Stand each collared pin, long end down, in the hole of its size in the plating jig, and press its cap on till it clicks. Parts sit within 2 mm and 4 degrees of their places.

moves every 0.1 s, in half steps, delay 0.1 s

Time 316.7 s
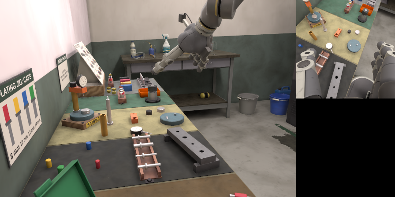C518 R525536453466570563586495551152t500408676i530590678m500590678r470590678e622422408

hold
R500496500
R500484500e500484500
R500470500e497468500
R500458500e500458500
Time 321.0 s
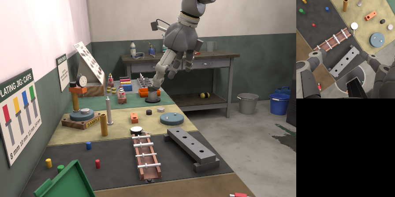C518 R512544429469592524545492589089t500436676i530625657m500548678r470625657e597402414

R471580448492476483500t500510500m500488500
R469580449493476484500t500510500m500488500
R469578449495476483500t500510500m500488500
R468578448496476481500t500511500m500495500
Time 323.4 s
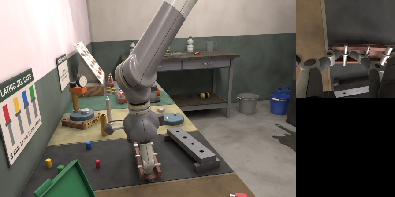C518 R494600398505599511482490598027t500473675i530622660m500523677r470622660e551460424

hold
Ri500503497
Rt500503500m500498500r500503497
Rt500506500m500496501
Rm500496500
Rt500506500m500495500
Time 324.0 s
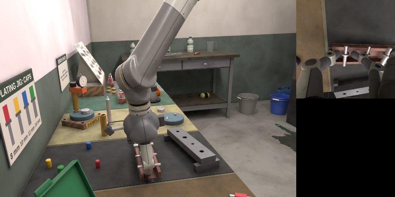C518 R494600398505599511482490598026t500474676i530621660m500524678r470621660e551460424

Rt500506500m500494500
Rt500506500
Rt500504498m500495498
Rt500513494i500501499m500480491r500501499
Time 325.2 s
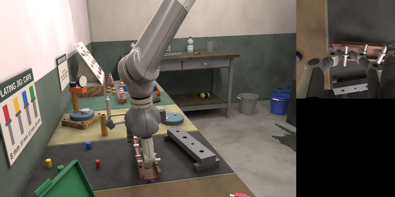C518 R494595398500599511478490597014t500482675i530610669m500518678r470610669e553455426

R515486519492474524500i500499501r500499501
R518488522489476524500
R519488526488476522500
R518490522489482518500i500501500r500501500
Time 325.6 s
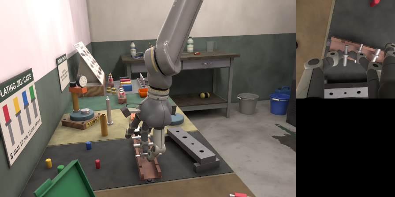C518 R497592403481598502461490591014t500482675i530607671m500518678r470607671e559443431

R511492515493490512500
R504494510495494510500e505480476
R504496510497494508500e502482476
R515500510496494504500e507494513
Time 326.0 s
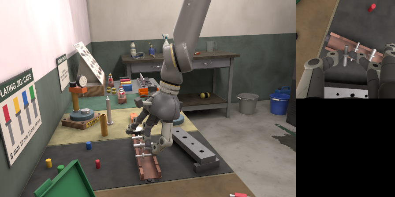C518 R499590406470595494452491587014t500482675i530607671m500518678r470607671e563437429

R514498512494492505500e516508564
R511496515494492508500e526518599
R509492519493492512500e537528616
R511492520493490512500e544534617
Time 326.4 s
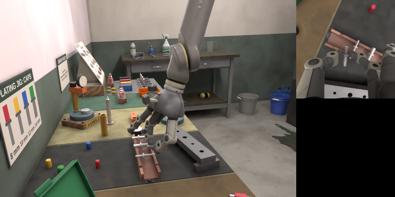C518 R502589409466593488448492585014t500482675i530607671m500518678r470607671e566438441

R511492520490490512500e547536606
R513494520488490514500e553540604
R518492525487490515500e568550611
R522490532485488516500
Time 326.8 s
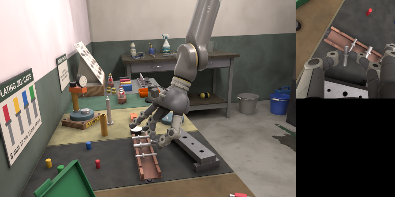C518 R504588413458588479443492582014t500482675i530607671m500518678r470607671e576445464

R524492538485488519500
R526492539481488521500
R527492541479490522500
R532492546478490523500
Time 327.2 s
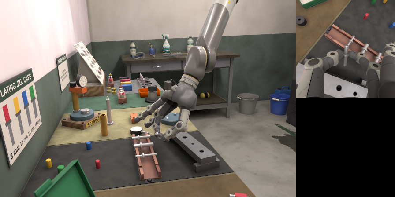C518 R509585420449579465436493577014t500482675i530607671m500518678r470607671e596458487

R534492551475492526500
R535492552474494527500
R535494549472496526500
R532498546472498526500
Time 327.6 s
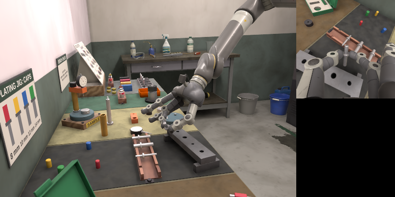C518 R516583431438560450433493574014t500482675i530607671m500518678r470607671e625478502

R530500541474500527500
R526502536475504526500
R523502533475508526500
R520504528475510526500
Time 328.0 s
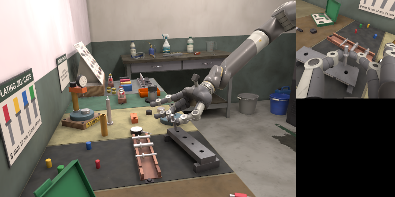C518 R522582439429539441434494575014t500482675i530607671m500518678r470607671e650500503

R516506520477510525500e555588468
R512508513481510521500e529562475
R508510509487508515500e510536485
R504506504493506510500e502516493
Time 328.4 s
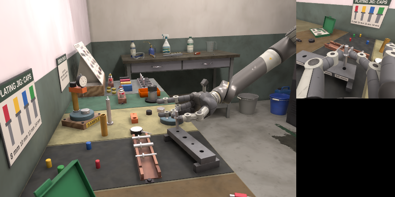C518 R526582445419512442441496581014t500482675i530607671m500518678r470607671e663519497

R501502501
hold
hold
hold
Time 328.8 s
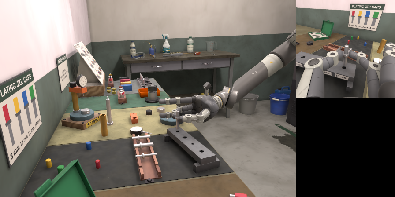C518 R526583446417506444444496583014t500482675i530607671m500518678r470607671e663521496

R500504500
R501508499499498499500e489494505
R500510497e487492507
R499510499e489494505
R501512499e490496504
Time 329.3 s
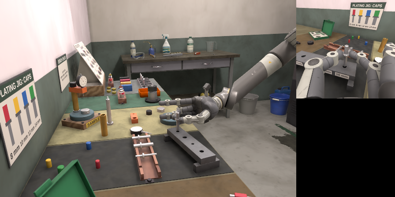C518 R526584446418507443443497582014t500482675i530607671m500518678r470607671e661520497

R501512499e490496504
R500510500e490494504
R500510500e489496502
R500510500e489498502
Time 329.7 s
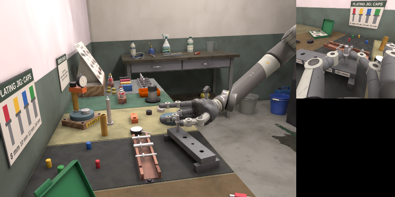C518 R527587446418506443443497582014t500482675i530607671m500518678r470607671e658519498

R500512500e487496504
R500510500e487496504
R500510500e489498502
R500510500e489496502
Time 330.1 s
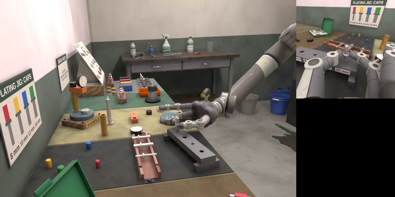C518 R527589446418506443443497582014t500482675i530607671m500518678r470607671e655519498

R500510500e487494504
R500510500e487496504
R500510500e489498502
Re493498501
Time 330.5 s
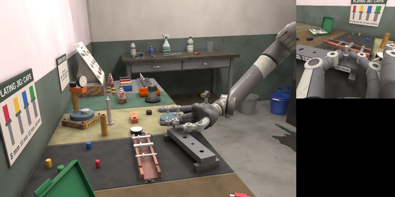C518 R527592446418506443443497582014t500482675i530607671m500518678r470607671e653518499

hold
hold
R500502500t500512495m500479491
Rt500499500i500501500m500499500r500501500e491494503
Rt500498500m500501500
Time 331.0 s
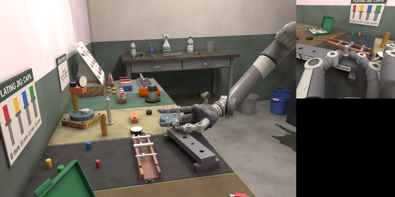C518 R527593446418506443443497582014t500481675i530607671m500518678r470607671e651518499

Rt500498500m500502500
Rt500497500i500501500m500503500r500501500
Rt500495500i500505497m500504500r500505497
Rt500497500i500509493m500502500r500509493
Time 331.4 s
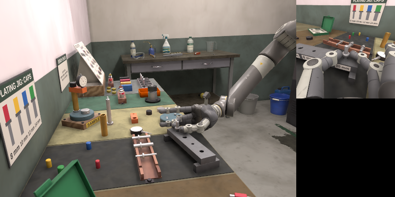C518 R527593446418506443443497582020t500478675i530608670m500521678r470608670e650517499

R499488499t500496500i500511491m500503500r500511491e494484505
R499470499t500497500e487462512
R494468497503492497500e464444517
R487474495506480492500i500506495r500506495e434432518
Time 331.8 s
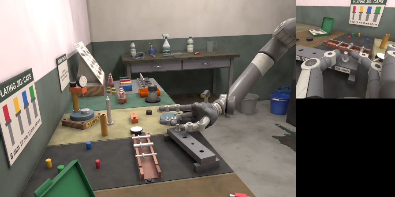C518 R526591446418506443443497582026t500475676i530612667m500524678r470612667e649513501

R478482494507472490500i500506495r500506495
R471486492510468490500
R465486486512468489500
R457484483516470488500e404438488
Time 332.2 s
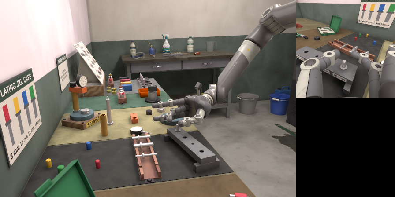C518 R522585444431515429428497569029t500473676i530615665m500525678r470615665e632498503

R440482474520476487500i500505496r500505496e404440480
R423478465523484487500
R414478460523496487500i500505496r500505496
R411482457520508487500i500505496r500505496
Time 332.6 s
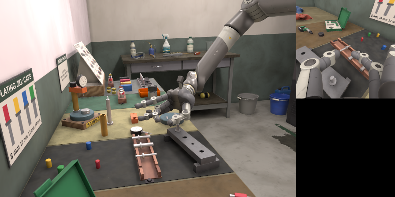C518 R510582438447532421416496554029t500473676i530617664m500525678r470617664e610484499

R409484459520516487500i500505496r500505496
R408488460519524488500i500505496r500505495
R409492462517528489500i500504496
R413496463515532489500r500504496
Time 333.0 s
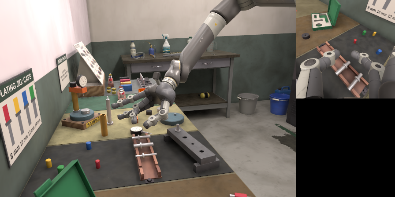C518 R489579429444548433422496562029t500473676i530622660m500525678r470621660e594474490

R415500467513534491500
R417504470512534489500r500505496
R417504473510536488500r500505496
R420508473509536489500
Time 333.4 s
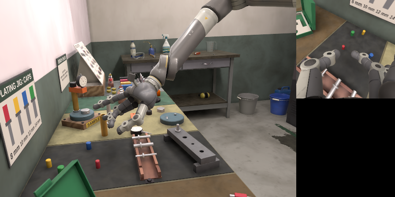C518 R469578421435559452438496578029t500473676i530624657m500525678r470621660e584474484

R422510478509536492500r500501499
R420514479507536490500r500501499
R420518482505536490500e445550447
R419520480505536490500e440548433
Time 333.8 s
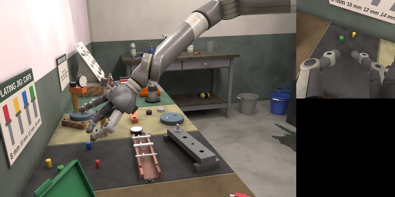C518 R453580416431566470457495590029t500473676i530624657m500525678r470623658e573484475

R418526483505536490500
R417528487503536492500
R422534490503534492500e440546398
R429534495503528494500
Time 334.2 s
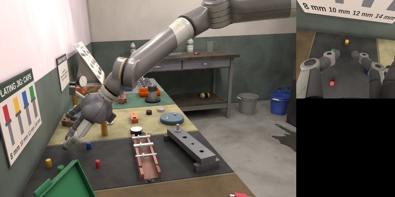C518 R432585412431572493485495599029t500473676i530624657m500525678r470623658e559492457

R439532497502522496500
R453530500503516497500
R469528502
R486518505
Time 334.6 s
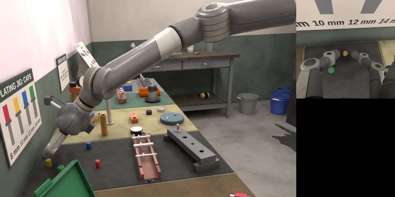C518 R418592410434575505501495600029t500473676i530624657m500525678r470623658e550502436

R497508508500502500500
hold
hold
hold
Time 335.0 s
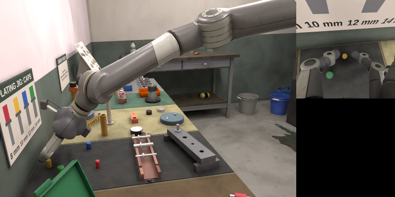C518 R416594411435575506502494600029t500473676i530624657m500525678r470623658e550505431

R501500501
R501500501
R500500503
hold
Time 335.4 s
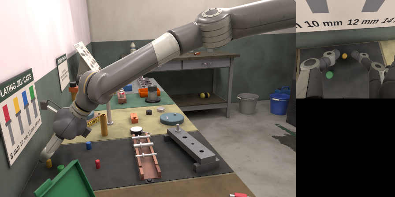C518 R416594411435575506502494600029t500473676i530624657m500525678r470623658e550505432

hold
R501502499m500499500
R501516499t500504500m500495500
R501530499
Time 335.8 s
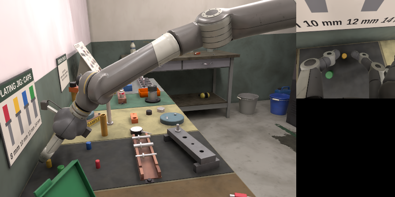C518 R416595411435575506502494600029t500473676i530624657m500525678r470623658e550505432

R503532500t500504500m500495500
R503524500t500504500m500494500
R500512500t500504500m500495500
Rt500504501m500494500
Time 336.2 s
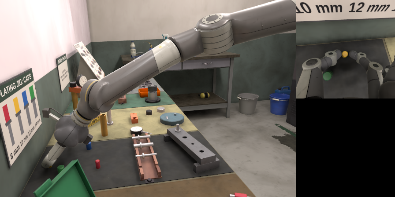C518 R417601411435575506502494600018t500477676i530624657m500519678r470623658e550509429

Rt500504501m500494500
R501500501t500501500m500498500
Rt500509496i500497503m500486493r500499500
Rt500518491i500493506m500472485r500496503
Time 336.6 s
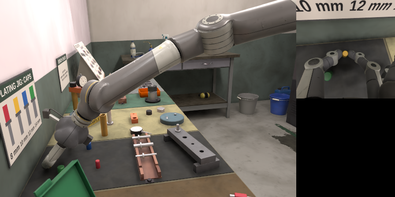C518 R417601411435575506502494600013t500479676i530624657m500515679r470623658e550510429

Rt500526487i500493506m500462477r500493506
Ri500492506m500464479r500493505
R499498499i500492506m500463479r500494504
Ri500492506r500495504
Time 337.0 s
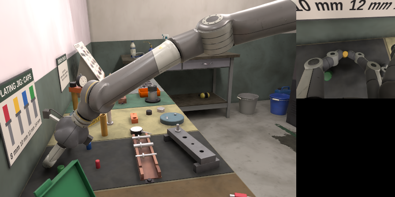C518 R417601411435575506502494600009t500482675i530616664m500514677r470613666e550510429

R500500497i500492505r500492505
Ri500492505r500492505
Ri500492505r500495503
Ri500492505r500496502
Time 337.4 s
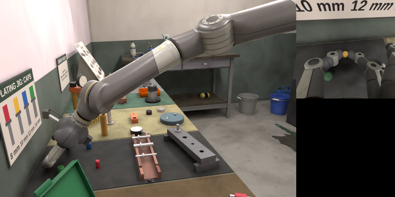C518 R417601411435575506502494600009t500482675i530607670m500514677r470605672e550510428

R501488501i500492505r500496502
R501470501
R515460505i500497501r500496502
R541462511500502500500
